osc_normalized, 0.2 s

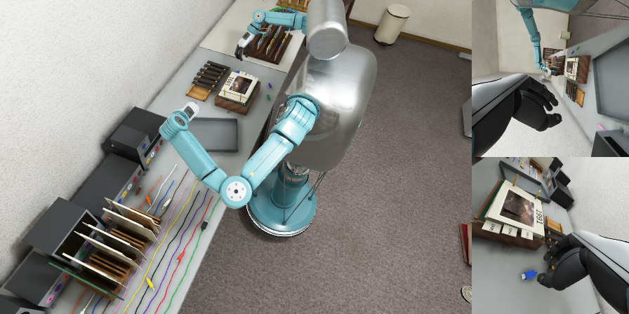R 526 -381 116, 0 0 -100, 44 90 0, 27, tips 15 26 124, 24 68 125, 6 69 125. L 469 288 301, 61 -33 -72, 26 94 -21, 15, tips 15 -32 124, 23 -62 126, 6 -62 126. Base. Camera -6 870 1110, 21 -51 -83, -89 -46 5

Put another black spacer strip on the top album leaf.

[0.000, 0.000, 0.000, 0.000, 0.000, 0.000, 0.43, 0.000, 0.000, 0.000, 0.000, 0.000, 0.000, 0.000, 0.000, 0.000, 0.000, 0.000, 0.000, 0.000, 0.000, 0.000, 0.68, 0.000, 0.000, 0.000, 0.000, 0.000, 0.000, 0.000, 0.000, 0.000, -0.001, -0.016, 0.028]
